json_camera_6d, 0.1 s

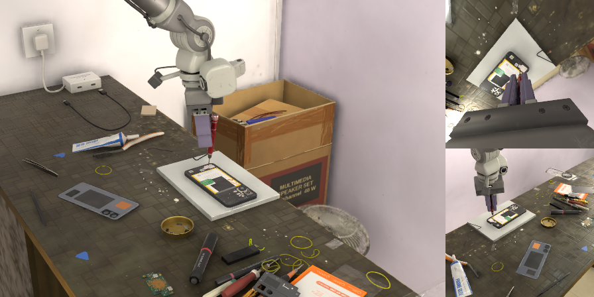R -36 -19 1341, 10 91 41, 3 -42 91, 10. Camera 667, 1 -89 -45
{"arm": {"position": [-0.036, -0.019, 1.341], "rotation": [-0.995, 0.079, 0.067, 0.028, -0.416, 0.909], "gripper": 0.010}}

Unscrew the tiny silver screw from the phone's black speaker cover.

{"arm": {"position": [-0.036, -0.021, 1.346], "rotation": [-0.831, -0.108, 0.545, 0.546, -0.336, 0.767], "gripper": 0.001}}
